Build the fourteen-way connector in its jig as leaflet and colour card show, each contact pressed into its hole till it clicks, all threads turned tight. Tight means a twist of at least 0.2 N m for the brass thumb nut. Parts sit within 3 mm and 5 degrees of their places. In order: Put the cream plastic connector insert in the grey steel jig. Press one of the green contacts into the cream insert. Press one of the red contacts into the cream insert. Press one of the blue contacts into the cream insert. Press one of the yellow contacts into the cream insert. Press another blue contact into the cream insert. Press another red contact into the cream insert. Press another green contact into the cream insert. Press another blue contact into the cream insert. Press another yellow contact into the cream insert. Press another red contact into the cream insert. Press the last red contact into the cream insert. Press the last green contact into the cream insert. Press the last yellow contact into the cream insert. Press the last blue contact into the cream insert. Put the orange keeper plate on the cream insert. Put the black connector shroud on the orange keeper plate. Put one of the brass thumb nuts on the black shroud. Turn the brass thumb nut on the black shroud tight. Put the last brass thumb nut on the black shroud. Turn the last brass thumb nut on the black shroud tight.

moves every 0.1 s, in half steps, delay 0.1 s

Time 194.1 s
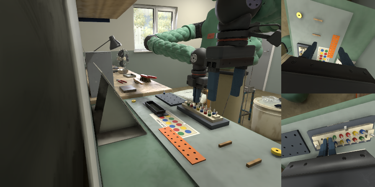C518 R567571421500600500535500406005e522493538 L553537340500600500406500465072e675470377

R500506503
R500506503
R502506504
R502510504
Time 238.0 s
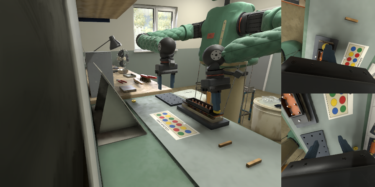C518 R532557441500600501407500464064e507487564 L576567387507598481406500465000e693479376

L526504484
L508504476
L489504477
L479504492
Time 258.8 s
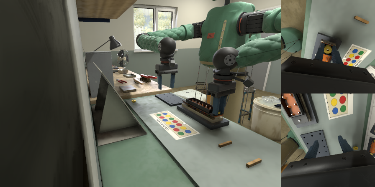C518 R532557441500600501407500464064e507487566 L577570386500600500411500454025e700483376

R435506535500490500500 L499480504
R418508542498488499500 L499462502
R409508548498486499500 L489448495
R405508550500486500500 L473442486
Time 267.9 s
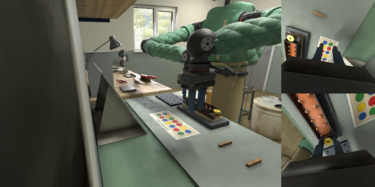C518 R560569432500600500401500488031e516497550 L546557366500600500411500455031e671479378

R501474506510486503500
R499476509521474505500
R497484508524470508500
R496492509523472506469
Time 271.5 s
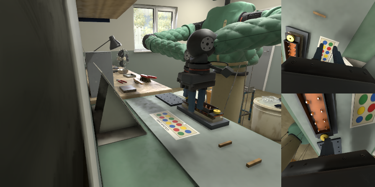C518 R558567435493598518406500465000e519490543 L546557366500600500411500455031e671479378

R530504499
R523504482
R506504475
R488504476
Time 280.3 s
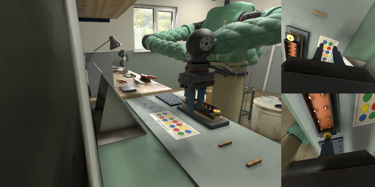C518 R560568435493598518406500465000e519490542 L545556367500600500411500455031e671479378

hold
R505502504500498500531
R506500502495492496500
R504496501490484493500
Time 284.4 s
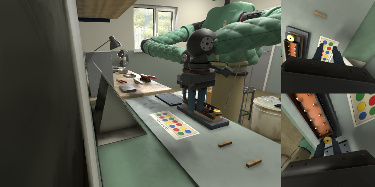C518 R560571432500600500401500486024e516498550 L546557367500600500411500455031e671479378

hold
hold
hold
R502496504500508500500
R502496504500516500500
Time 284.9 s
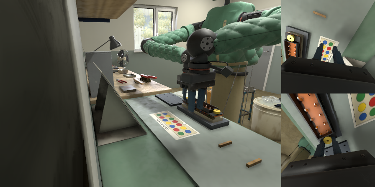C518 R560571432500600500401500487024e516498550 L546557367500600500411500455031e671479378

R502496504500514500500
hold
hold
R500496503500502500510
R500496503500502500507
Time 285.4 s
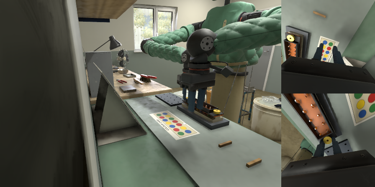C518 R560571433500600500400500492024e516498550 L546557367500600500411500455031e671479378

hold
hold
R500494503500502500528
R500478503
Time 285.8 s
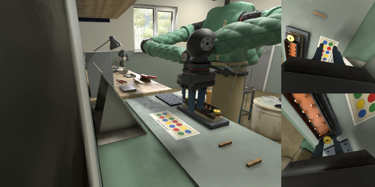C518 R560570433500600500400500493031e516498550 L546557367500600500411500455031e671479378

R502458504
R508434513
R514418525
R526422546
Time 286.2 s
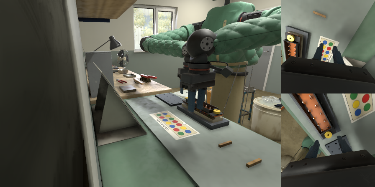C518 R562557435500600500400500493060e514491552 L546557366500600500411500455031e671479378

R541436566
R546444573
R542452568
R534462552
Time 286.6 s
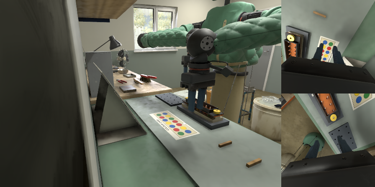C518 R571545449500600500400500493060e509486560 L546556367500600500411500455031e671479378

R523472536
R513486519
hold
hold
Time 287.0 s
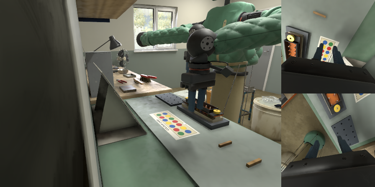C518 R574542454500600500400500493060e508485561 L546557366500600500411500455031e671480378

hold
hold
hold
hold
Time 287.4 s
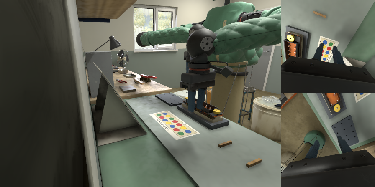C518 R574542454500600500400500493060e508485561 L546557367500600500411500455031e671479378

hold
hold
hold
hold
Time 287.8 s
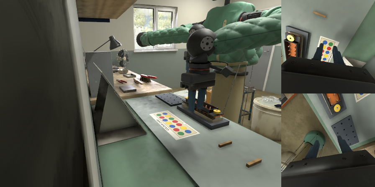C518 R574542454500600500400500493060e508485561 L546557367500600500411500455031e671479378

done
